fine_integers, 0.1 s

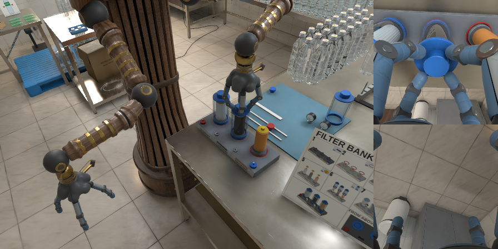R 624 -553 -8, 0 0 -100, 99 -17 0, 195, tips 0 -110 179, 109 0 179, 0 109 179, -109 0 179. L 644 192 219, -1 0 -100, 54 84 0, 49, tips 0 35 179, 35 0 179, 0 -34 179, -35 0 179. Base. Camera 1322 -325 924, -68 26 -69, 43 90 -8
62437,-55336,-769,24042,20208,41,19540,0,-10958,17893,10939,1,17899,2,10941,17898,-10940,2,17898,64367,19166,21923,-8881,-30073,-4,4917,0,3459,17853,3470,2,17879,-13,-3418,17860,-3451,-38,17855,0,0,0

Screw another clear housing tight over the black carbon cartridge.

62494,-55348,-699,24042,20200,41,19540,0,-10955,17894,10935,1,17900,2,10935,17900,-10935,2,17900,64316,19086,21940,-2570,-31242,20,4916,0,3403,17855,3483,-3,17875,-19,-3430,17856,-3465,-38,17850,9,3,-3
